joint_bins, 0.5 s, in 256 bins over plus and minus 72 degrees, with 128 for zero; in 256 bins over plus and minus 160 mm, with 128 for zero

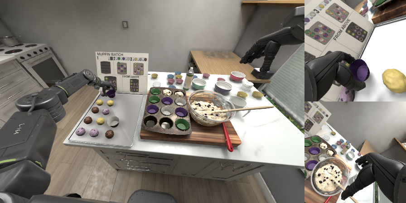R joints 157 59 -126 108 101 -76 43, 477 -277 1292, 0 0 -100, 100 0 0, 81, tips 13 -10 103, 18 89 104, 3 90 105, -11 90 102, -24 88 86. L joints 82 41 -94 36 121 -51 -48, 680 381 960, 0 0 -100, -86 52 0, 59, tips 13 -7 104, 20 -79 106, 5 -77 106, -8 -34 55, -18 -33 50. Torso joints 768. Base. Camera 136 9 1441, 71 8 -70, 11 -99 0

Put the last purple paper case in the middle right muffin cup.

128 128 128 128 128 128 128 255 128 128 128 128 128 128 128 128 128 128 128 128 128 128 128 147 145 118 175 110 131 165 132 129 128 128 128 128 128 128 132 127 128 128 126 128 128 126 127 128 128 128
